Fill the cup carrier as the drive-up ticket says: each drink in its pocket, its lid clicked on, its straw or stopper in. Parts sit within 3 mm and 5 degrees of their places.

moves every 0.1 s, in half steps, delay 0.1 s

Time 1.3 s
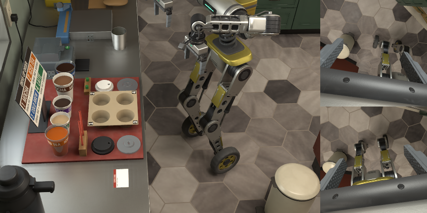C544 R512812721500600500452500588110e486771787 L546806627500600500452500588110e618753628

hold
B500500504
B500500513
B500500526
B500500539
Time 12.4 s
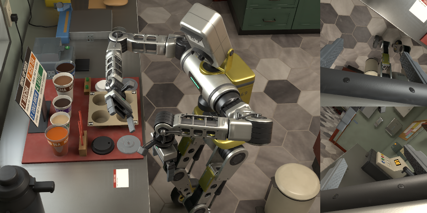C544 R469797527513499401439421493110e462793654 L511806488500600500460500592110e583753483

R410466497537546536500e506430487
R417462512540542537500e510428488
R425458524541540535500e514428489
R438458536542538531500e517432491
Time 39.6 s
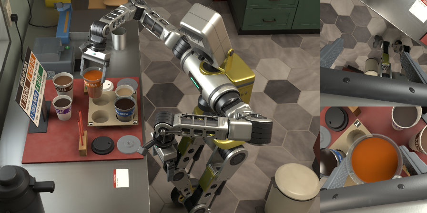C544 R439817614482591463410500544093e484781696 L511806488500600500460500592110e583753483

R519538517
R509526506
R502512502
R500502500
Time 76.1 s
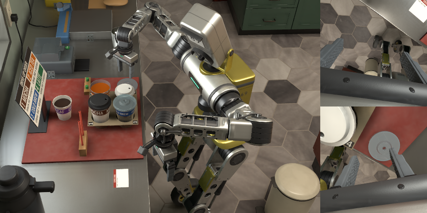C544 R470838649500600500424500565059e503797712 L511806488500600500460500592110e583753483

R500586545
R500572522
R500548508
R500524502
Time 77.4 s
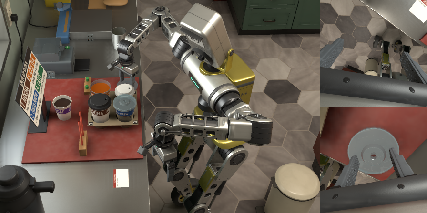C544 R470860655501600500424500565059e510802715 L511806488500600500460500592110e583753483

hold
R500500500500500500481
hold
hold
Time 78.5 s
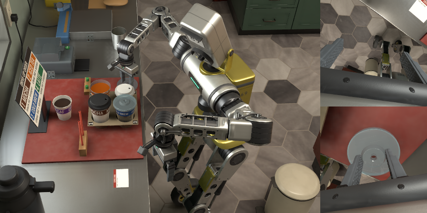C544 R470857655501600500424500565044e510802715 L511806488500600500460500592110e583753483

R487418494
R475408488
R464408482
R450418473
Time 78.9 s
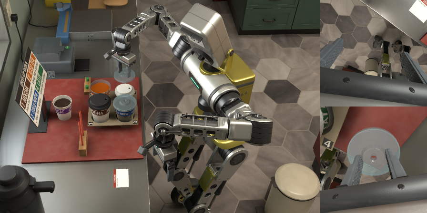C544 R465838652501600500424500565044e503797712 L511806488500600500460500592110e583753483

R440428462
R435442449e436438453
R435458437
R441472424
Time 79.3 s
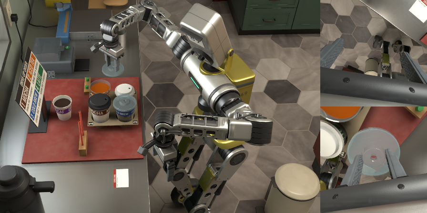C544 R452825642501600501424500565044e489784701 L511806488500600500460500592110e583753483

R449486414
R461494410
R474498413
R483502434e472478448
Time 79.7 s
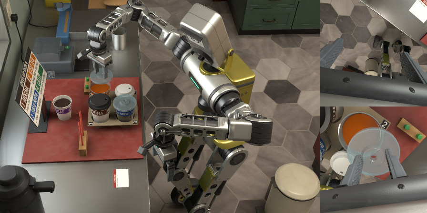C544 R443823623501600501424500565044e476776685 L511806488500600500460500592110e583753483

R492502457
R498500480
hold
hold
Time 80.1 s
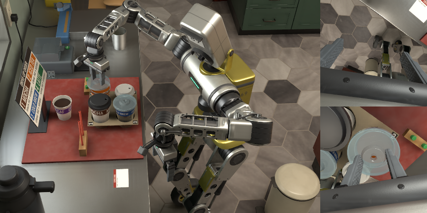C544 R442823617501600500424500565044e474774681 L511806488500600500460500592110e583753483

hold
R503510504
R505522507
R506526509
R503526507
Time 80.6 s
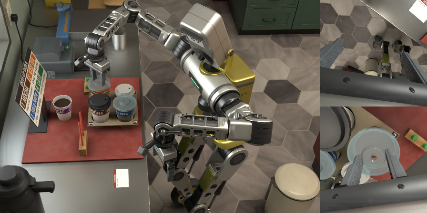C544 R443826618501600501424500565044e475776682 L511806488500600500460500592110e583753483

R501524504
R500520502
R500520500
R500522500
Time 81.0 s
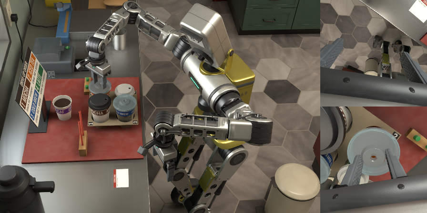C544 R443831618500600500424500565044e474777683 L511806488500600500460500592110e583753483

R500530500
R500536502
R500538502
R500536502
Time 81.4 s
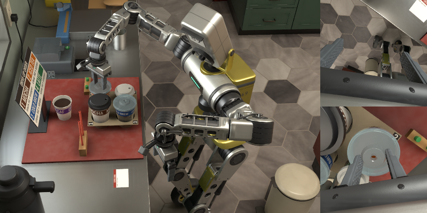C544 R443831618499600500424499565044e474778683 L512806488500600500460500592110e583753483

R500530502
R500522502
R500514502
R500506502
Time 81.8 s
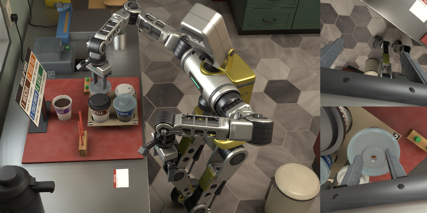C544 R443831618499600500424499565044e474778683 L511807488500600500460500592110e583753483

hold
hold
hold
hold
R500506502500500498515
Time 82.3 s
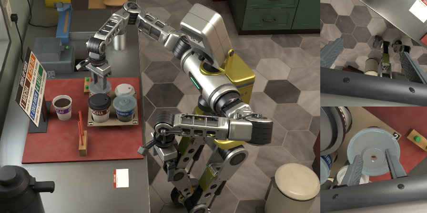C544 R443831618500600500424500565044e474778683 L511806488500600500460500592110e583753483

hold
hold
hold
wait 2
R498490502e502490498
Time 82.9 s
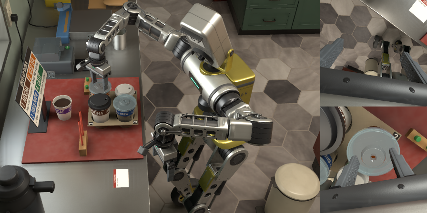C544 R443831618500600500424500565059e474778683 L511806488500600500460500592110e583753483

R496476509e507486503
R485468529
R474472554500502500471
R459486575
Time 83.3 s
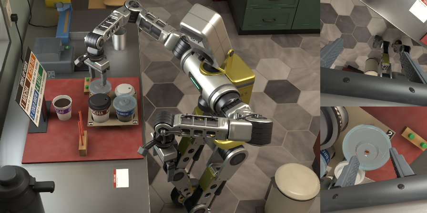C544 R440825625501600500424500565047e477777686 L511806488500600500460500592110e583753483

R454502588
R452518592
R452530590e520520531
R456546581e517520525
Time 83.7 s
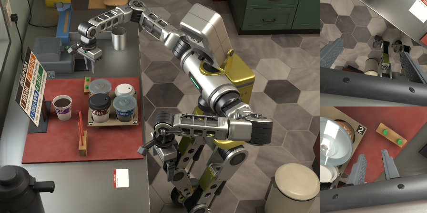C544 R429828644501600500425501566030e481782694 L511806488500600500460500592110e583753483

R462560570500500502500e512520518
R472578554
R480582536
R492568520
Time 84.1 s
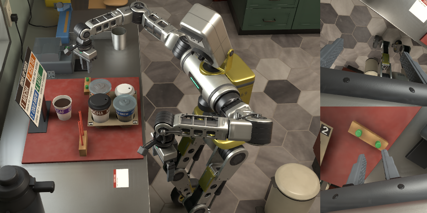C544 R423844657501600500424501565030e483787697 L511806488500600500460500592110e583753483

R497544507
R498520500
R500506498
hold
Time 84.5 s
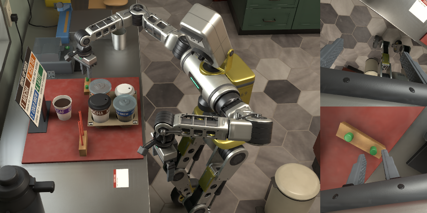C544 R422850657500600500424500566030e483788697 L511806488500600500460500592110e583753483

R500500500
R500502500
R500514500
R500528498500498500500
R500530498
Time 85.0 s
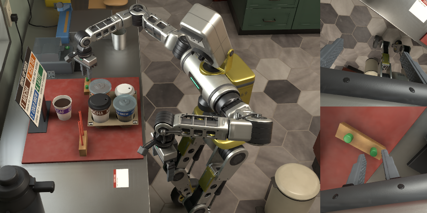C544 R422853657500600500424500565030e482789697 L511806488500600500460500592110e583753483

R500526500
R500514500
hold
R500500500
